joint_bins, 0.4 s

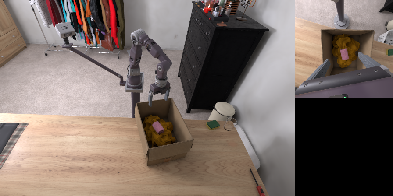R joints -10 18 34 99 -11 66 19, 427 176 351, 0 0 -100, -48 88 0, 107. Camera 1119 80 1038, -72 2 -69, -1 100 4

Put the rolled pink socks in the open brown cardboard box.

done
